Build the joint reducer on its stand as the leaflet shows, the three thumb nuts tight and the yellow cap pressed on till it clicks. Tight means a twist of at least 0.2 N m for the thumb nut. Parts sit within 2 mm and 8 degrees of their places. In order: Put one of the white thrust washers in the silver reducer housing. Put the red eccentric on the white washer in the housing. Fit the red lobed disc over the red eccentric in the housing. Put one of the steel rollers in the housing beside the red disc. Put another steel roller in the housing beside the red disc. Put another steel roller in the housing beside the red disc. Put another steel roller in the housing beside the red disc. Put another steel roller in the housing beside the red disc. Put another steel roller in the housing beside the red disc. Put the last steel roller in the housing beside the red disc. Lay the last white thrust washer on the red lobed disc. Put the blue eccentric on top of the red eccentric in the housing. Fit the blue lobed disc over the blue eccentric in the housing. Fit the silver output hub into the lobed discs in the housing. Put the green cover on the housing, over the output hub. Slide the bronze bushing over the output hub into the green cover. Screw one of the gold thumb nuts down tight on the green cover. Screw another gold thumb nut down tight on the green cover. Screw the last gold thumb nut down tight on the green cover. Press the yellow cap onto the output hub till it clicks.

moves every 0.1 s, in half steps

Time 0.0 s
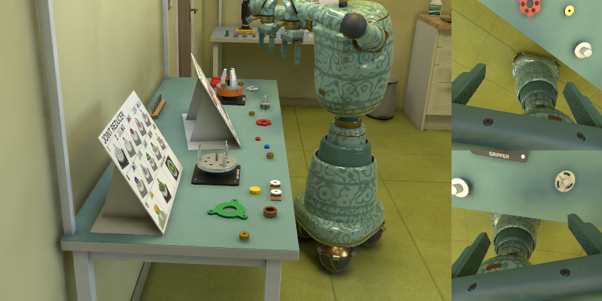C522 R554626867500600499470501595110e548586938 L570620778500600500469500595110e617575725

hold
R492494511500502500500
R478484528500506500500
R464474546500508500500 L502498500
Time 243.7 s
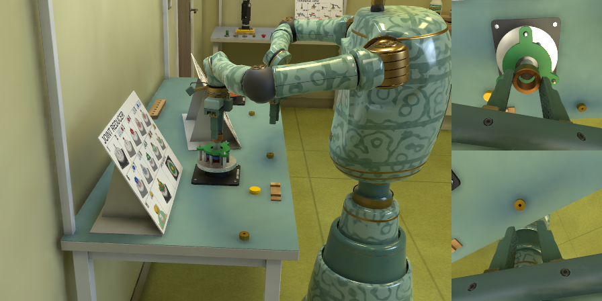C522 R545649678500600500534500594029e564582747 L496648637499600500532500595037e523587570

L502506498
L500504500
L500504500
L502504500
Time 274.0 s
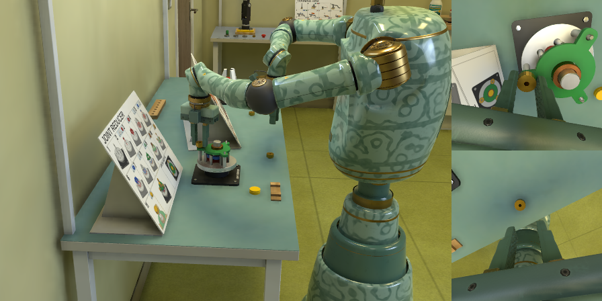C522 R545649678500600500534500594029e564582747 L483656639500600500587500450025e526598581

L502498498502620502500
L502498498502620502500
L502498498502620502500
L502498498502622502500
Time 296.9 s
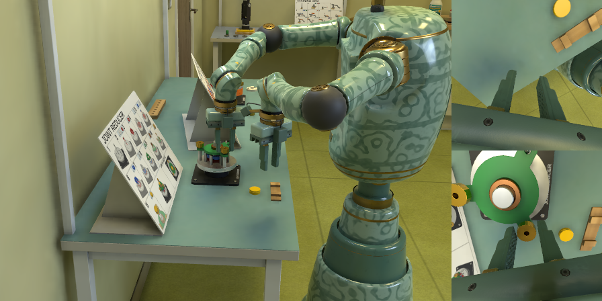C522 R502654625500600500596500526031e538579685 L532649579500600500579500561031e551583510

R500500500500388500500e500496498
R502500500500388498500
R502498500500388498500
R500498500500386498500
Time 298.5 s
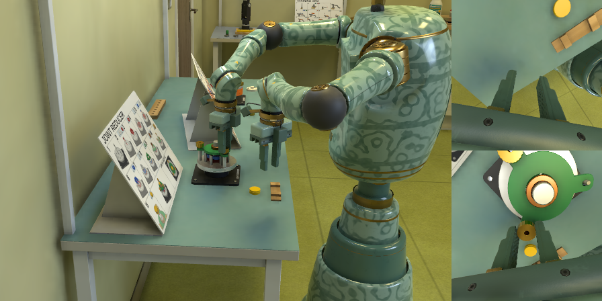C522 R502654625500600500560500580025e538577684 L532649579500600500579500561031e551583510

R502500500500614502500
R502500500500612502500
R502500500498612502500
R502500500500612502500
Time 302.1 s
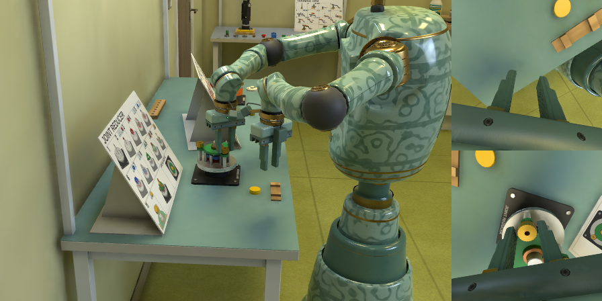C522 R502654625500600501415500447031e540591687 L532649579500600500579500561031e551583510

R500500500498380498500
R500500500498378500500
R500498502500380500500e498486502
R500498500500380500500
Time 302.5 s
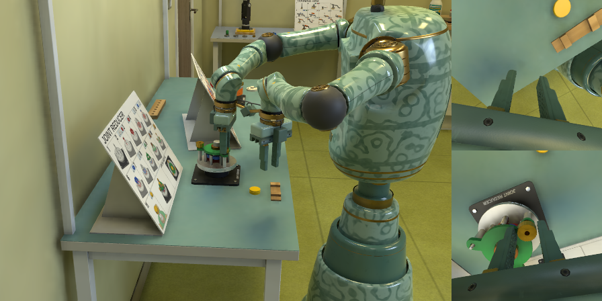C522 R502654625499600500488500401031e539587687 L532649579500600500579500561031e551583510

R502500500500382498500
R502498500500378498500
R500498500500378498500
R500498500498380498500
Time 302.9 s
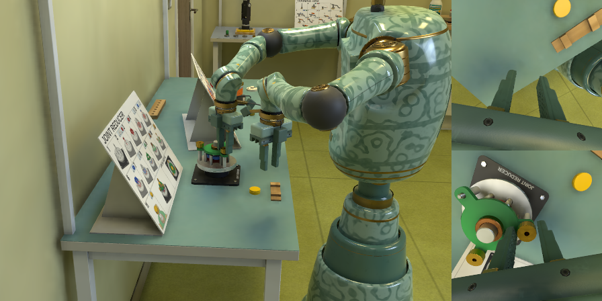C522 R502654625500600500570500428031e538583686 L532649579500600500579500561031e551583510

R500498500498380498500
R502498500500380500500
R502500500500380500500
R502500498500380498500
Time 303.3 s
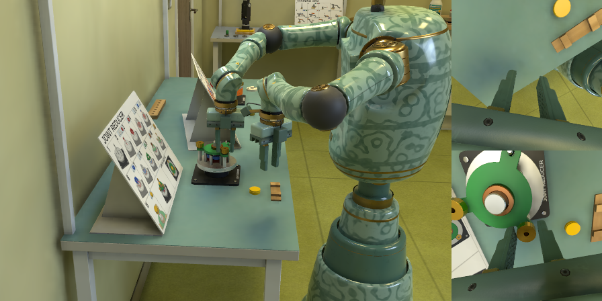C522 R502655625500600500600500508031e538580686 L532649579500600500579500561031e551583510

R500498500500380498500e500494498
R500498500500378498500
R502500500498380498500
R502498500498388498500
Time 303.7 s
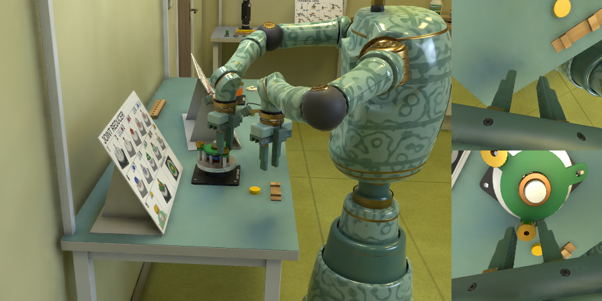C522 R502654625501600499557500582031e538578685 L532649579500600500579500561031e551583510

R502498500500430500500
R500498500500474500500
R500500500500496500500
hold
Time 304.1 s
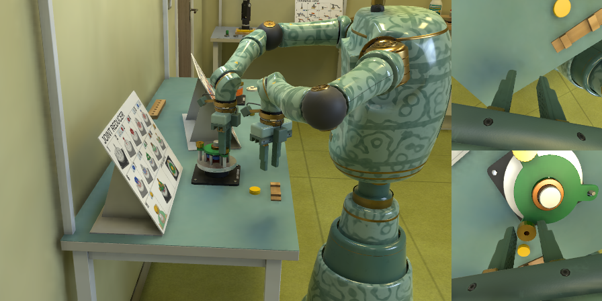C522 R502654625500600499537500593031e538577684 L532649579500600500579500561031e551583510

R502500500500508500470
R502500500500540500500
R502500500500576500500
R502500500500602500500
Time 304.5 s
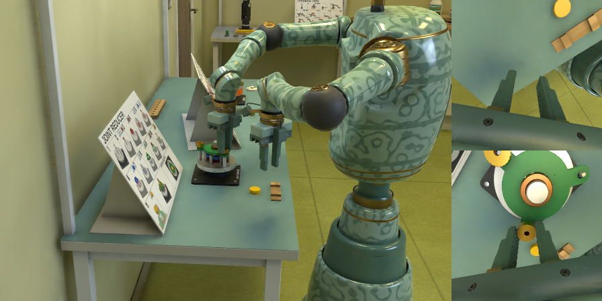C522 R502654625500600499569500572025e538578685 L532649579500600500579500561031e551583510

R502500500500614502500
R502500500502620502500
R502500500502620502500
R502500500500620502500e501518506
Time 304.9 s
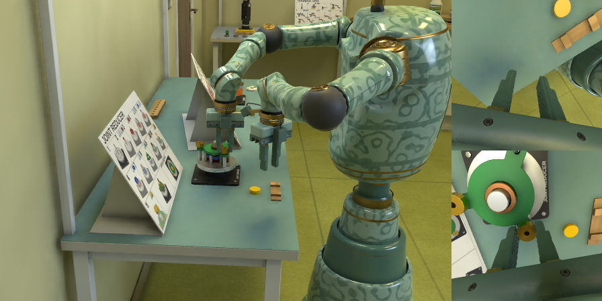C522 R502654625500600500600500493025e538580685 L532649579500600500579500561031e551583510

R502500500500620502500
R502500500500620502500
R502500500500622502500
R502500500502620502500
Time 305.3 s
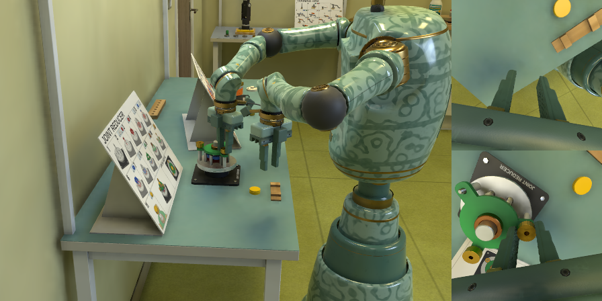C522 R502654625500600499557500418025e538583686 L532649579500600500579500561031e551583510

R502500500502620502500
R502500500502620502500
R502500500502622502500e504524501
R502500502502620502500
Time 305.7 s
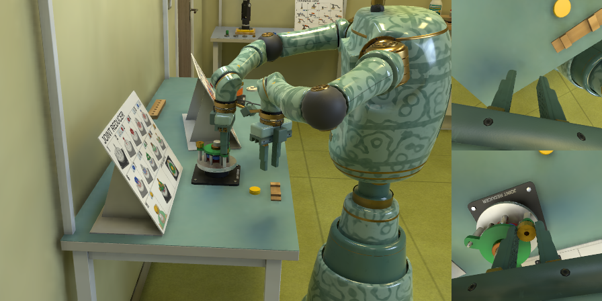C522 R502655625500600500473500404025e539587687 L532649579500600500579500561031e551583510

R502500500500620502500
R502500500500622502500
R502500500500620502500
R502500500500620502500
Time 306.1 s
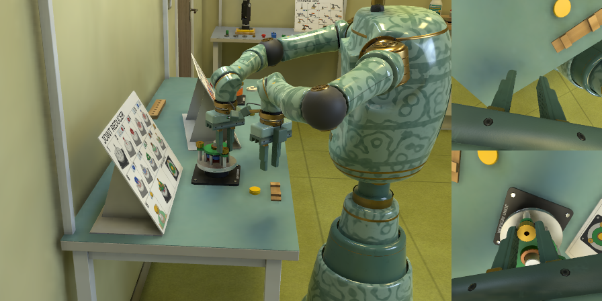C522 R502655625500600501408500460025e540591687 L532649579500600500579500561031e551583510

R502500500500620502500
R504500501500620502500
R504500501500622502500
R504500501500620502500
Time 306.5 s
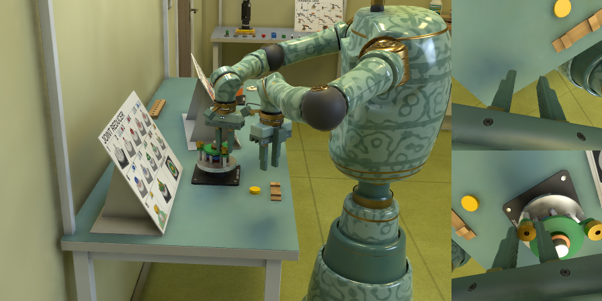C522 R502655625500600501412500547025e541595686 L532649579500600500579500561031e551583510

R504500501500614502500
R504500501500570502500
R504500501500526500500
R504500501500504500500
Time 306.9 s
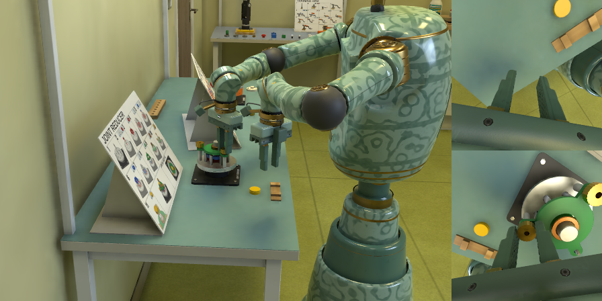C522 R502655626500600500439500579025e542598686 L532649579500600500579500561031e551583510

hold
hold
R502498500500500500500
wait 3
R502498500500500500500
hold
hold
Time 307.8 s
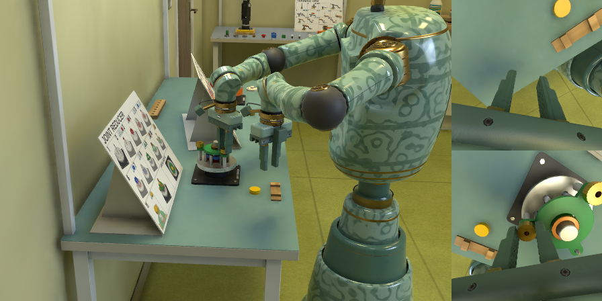C522 R502655626500600500440500580025e542598686 L532649579500600500579500561031e551583510

hold
R502498500500492500510
R502500500500458500506
R502500500500422500500
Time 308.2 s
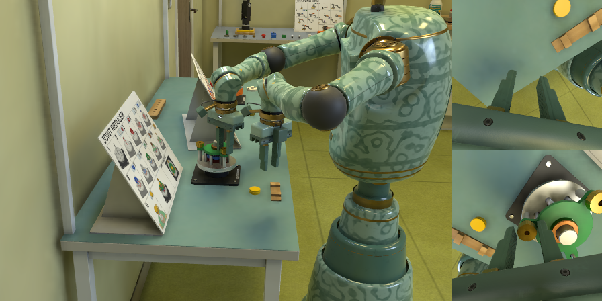C522 R502655626500600500425500566031e541598686 L532649579500600500579500561031e551583510

R500498500500398498500
R500498500500386498500
R500498500500382498500
R500500500500380498500
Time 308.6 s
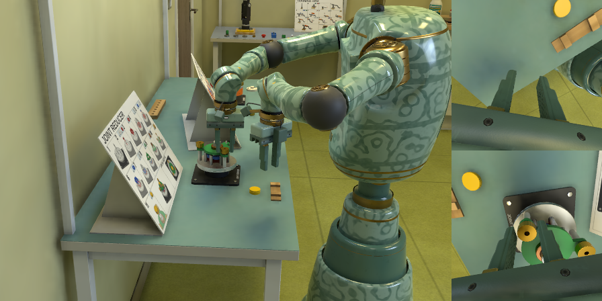C522 R502655625500600501401500488031e540593686 L532649579500600500579500561031e551583510

R500500500500380500500
R500498502500380500500
R502498502500380498500
R502498500500382498500
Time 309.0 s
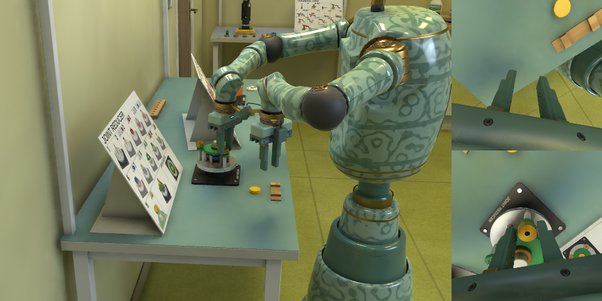C522 R502655625500600501447500415031e539588686 L532649579500600500579500561031e551583510

R500498498498380498500
R500498498498380498500e498490500
R500498500500380500500
R500500500500378500500
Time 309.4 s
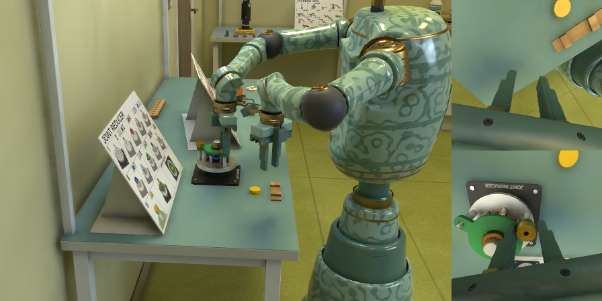C522 R502655625499600500532500405031e538585686 L532649579500600500579500561031e551583510

R502500500500378498500
R500498500500380498500
R502498500500380498500
R502498500498380498500
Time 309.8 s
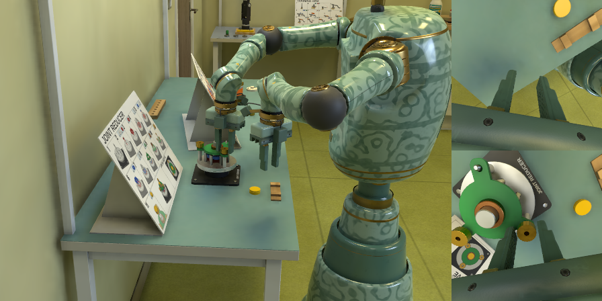C522 R502655625500600500594500465031e538581685 L532649579500600500579500561031e551583510

R502500500498380498500
R500500500500380500500
R500498500500378500500
R502498500500380498500
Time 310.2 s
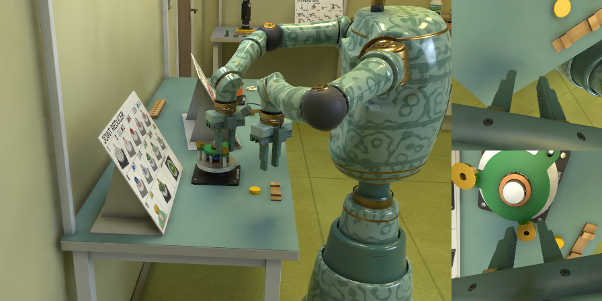C522 R502655625500600499586500551031e538578685 L532649579500600500579500561031e551583510

R502498500500382498500
R500498500500388498500
R500500500500428498500
R502500500500474500500
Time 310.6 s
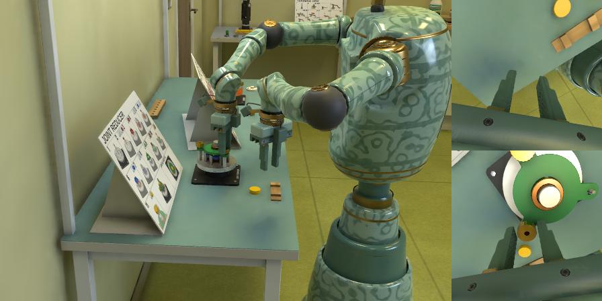C522 R502655625500600500538500592031e538576684 L532649579500600500579500561031e551583510

hold
hold
R500498500500540500470e501510504
R500498502500580500500
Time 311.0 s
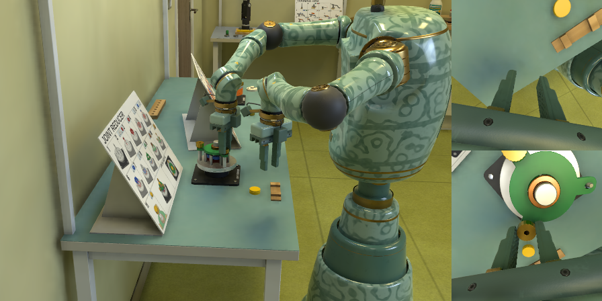C522 R502655625500600500555500584025e538577684 L532649579500600500579500561031e551583510

R500498502500604500500
R500498502500614502500
R500500502500620502500
R500500502500620502500
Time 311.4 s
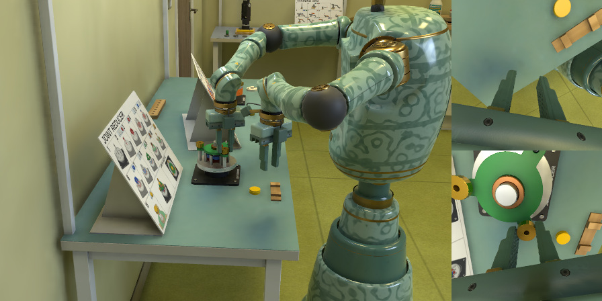C522 R502655625500600499599500515025e538579685 L532649579500600500579500561031e551583510

R500500502500620502500
R500500502500620502500
R500500502502620502500
R502500502502620502500
